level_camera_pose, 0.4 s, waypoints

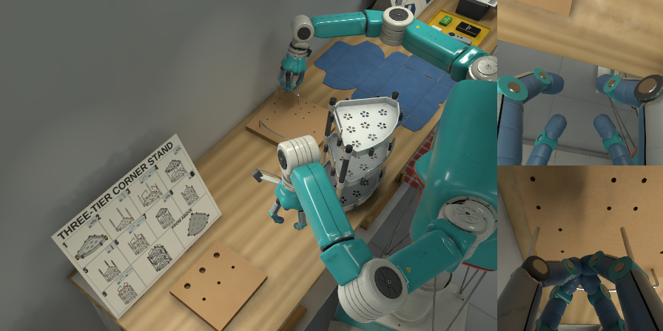R 133 1144 1275, -16 96 -22, 18 -19 -97, 0, tips 0 -5 121, 7 0 122, 0 7 122, -7 0 122. L 98 964 640, 0 100 0, -38 1 93, 39, tips 0 26 123, 27 0 123, 0 -26 123, -26 0 123. Camera 1268, 0 77 63, 100 0 0
R533786569484596478518481403000t500500500i500500500m500500500r500500500 L525741410500600500462501593039t500500500i500500500m500500500r500500500

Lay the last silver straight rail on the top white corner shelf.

R550758548493597476543481412000t500523481i467500469m500467469r533500469 L525741410500600500462500593039r499500500
